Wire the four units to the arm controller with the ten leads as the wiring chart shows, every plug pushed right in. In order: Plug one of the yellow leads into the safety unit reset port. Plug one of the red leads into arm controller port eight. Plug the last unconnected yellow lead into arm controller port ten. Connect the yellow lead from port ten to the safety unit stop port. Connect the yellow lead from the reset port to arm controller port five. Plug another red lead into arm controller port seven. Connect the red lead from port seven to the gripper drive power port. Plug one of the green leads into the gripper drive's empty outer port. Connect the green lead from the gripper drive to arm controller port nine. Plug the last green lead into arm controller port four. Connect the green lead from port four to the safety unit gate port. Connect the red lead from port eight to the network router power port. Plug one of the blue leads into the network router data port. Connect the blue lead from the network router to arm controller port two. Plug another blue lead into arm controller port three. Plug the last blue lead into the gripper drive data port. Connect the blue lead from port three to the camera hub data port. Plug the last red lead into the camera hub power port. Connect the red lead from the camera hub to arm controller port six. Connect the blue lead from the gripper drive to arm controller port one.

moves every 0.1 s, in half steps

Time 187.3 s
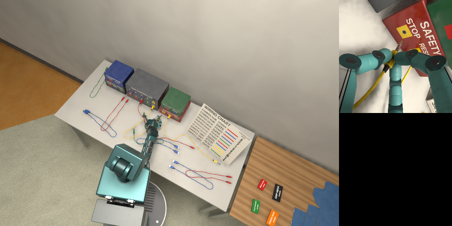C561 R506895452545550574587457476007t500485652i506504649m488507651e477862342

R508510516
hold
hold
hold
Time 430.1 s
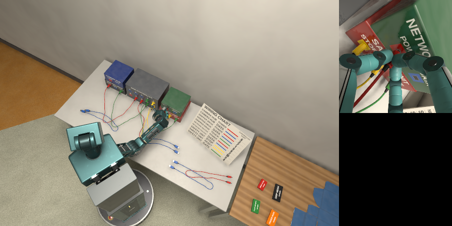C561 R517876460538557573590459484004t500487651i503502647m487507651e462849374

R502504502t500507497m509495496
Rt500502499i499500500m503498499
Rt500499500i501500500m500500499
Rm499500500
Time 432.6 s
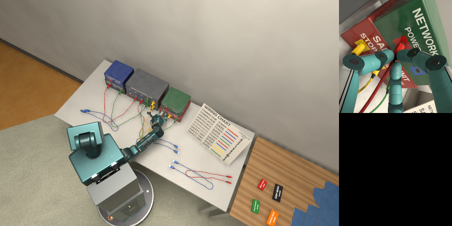C561 R515878456545534583584453474007t500488653i510506652m489506652e453858363

Rt500509495i489494494m511494494
R500498500t500508496
R498496498t500505498i495497498m506496497
R498494498
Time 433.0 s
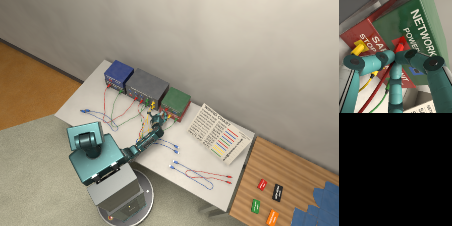C561 R515877456545534583584453474003t500490652i506504651m490506652e453858363

R500494500
hold
R502496502i497498498m506497497
R504498506
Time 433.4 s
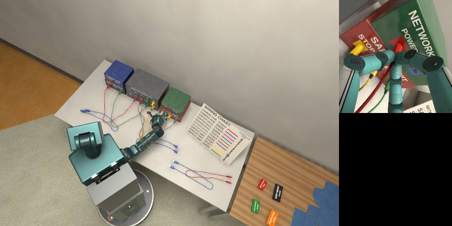C561 R515876456545534583584453474002t500490652i506503651m490506652e453857363

R506500510m505497498
R508500516m506497497
R508500520i496498498m506496497
R510502520t500506497m507496496
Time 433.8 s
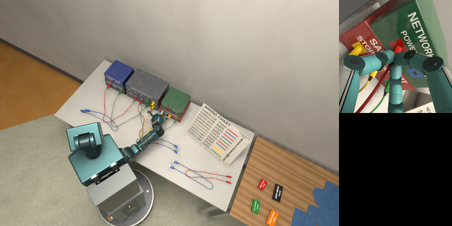C561 R516876457544534583584453474001t500490652i504503649m490506652e454857365

R512500520i497498499m508495496
R510500516t500507497i496498498
R508500514t500505498i499499500m506496497
hold
hold
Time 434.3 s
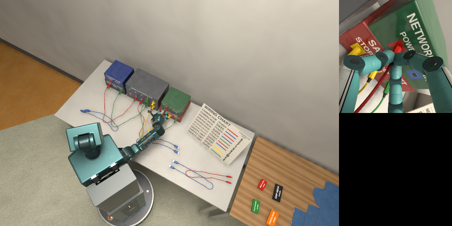C561 R516876458544535583584453474001t500490652i504502649m490506652e455856365

R504500508
R502500504
R502500504t500502499i501501501m503498498
Rt500497500i507504502m499501500
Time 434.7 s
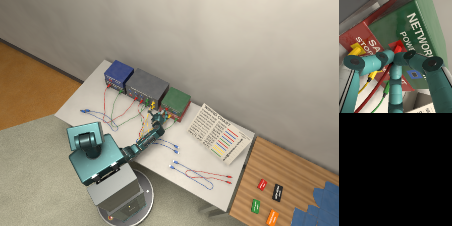C561 R516876458545534583584453474002t500489652i505503649m490506652e454856365

Rt500494500i510506503m496502500
Rt500493501i510506503m495503501
Rt500494501i506503502
R500500498t500497500i503502501m496503501
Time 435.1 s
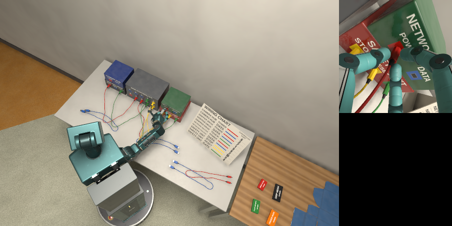C561 R517876459545534583584453474018t500482653i515508653m485509652e455856365

R496492492t500496500i504502500m496502500
R492484486498500502500
R488474478492500504500t500498500
R485470472486500508500
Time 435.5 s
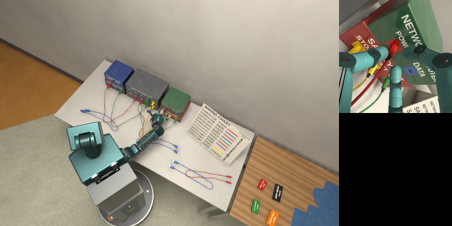C561 R515872455544538581585454476025t500479653i518510652m482510652e454857364

R485470472484500508500
R487474476484500508500
R492480482488500506500
R494486488492500504500
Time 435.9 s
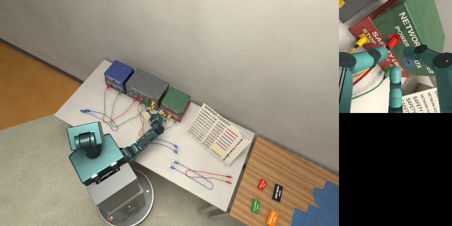C561 R512868450542549577588456480025t500479652i518510652m482511652e455856365

R496492494
hold
hold
hold
R502492494500508502500t500499500i501501500
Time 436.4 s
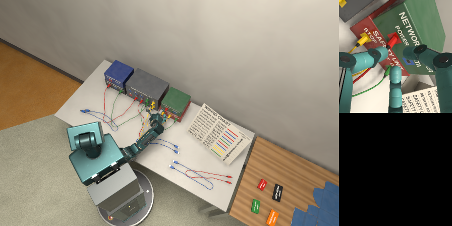C561 R512867450542550576588457480025t500479652i518510652m482511652e455856365

R502484488500516502500
R506480480500522504500
R511480474500528504500
R519484466498534504500
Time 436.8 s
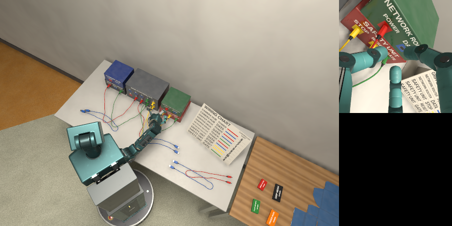C561 R514863444554551567584459464026t500478652i519511652m482511652e453857363

R525490463500536504500
R529496461500536504500
R531504459498536504500
R533508457498538504500
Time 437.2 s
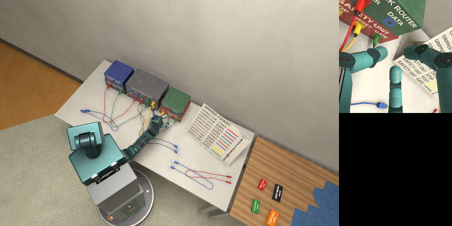C561 R521863435568554550572461443026t500478652i519511652m482511652e451859362

R533510459500538504500
R531514461500536504500
R529518461500536504500
R525520461498538504500
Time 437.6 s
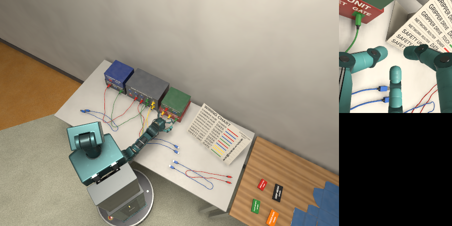C561 R528866426577557529555463425026t500478652i519511652m482511652e449860360

R523522465498536504500
R521524468500536502500
R519526468500538502500
R515528470498538502500
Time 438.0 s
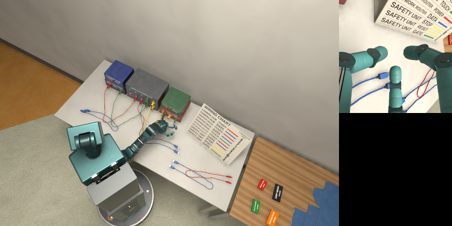C561 R533871418581559507533464413026t500478652i519511652m482511652e447860360

R511530474498536500500
R507532474498536500500
R503534476496536502500
R500534480496536502500
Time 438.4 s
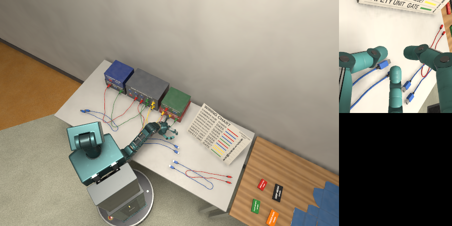C561 R535879412579559483509462408026t500478652i519511652m482511652e446860361

R494534486498536500500
R486538490498536500500
R482540492498536502500
R480540494496534500500
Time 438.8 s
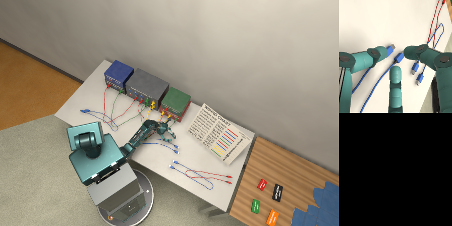C561 R532886409572559464487461409026t500478652i519511652m482511652e446859365

R480540496496530498500
R486536498496522496500
R492530498496514496500
hold
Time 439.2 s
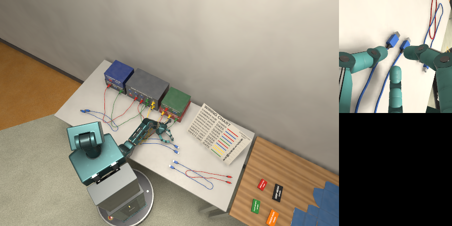C561 R529894408566556450470458414026t500478652i519511652m482511652e446858369

R498504500500502500500
hold
hold
R516508488500496500500
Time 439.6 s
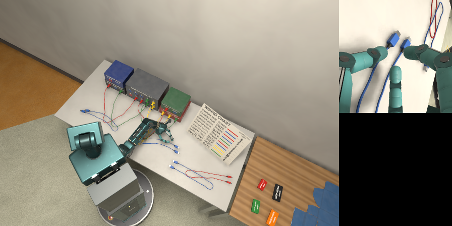C561 R529894408566556449470458414026t500478652i519511652m482511652e446858369

R531516473500494500500
R539520465500492498500
R539522467502490498500
R529522475
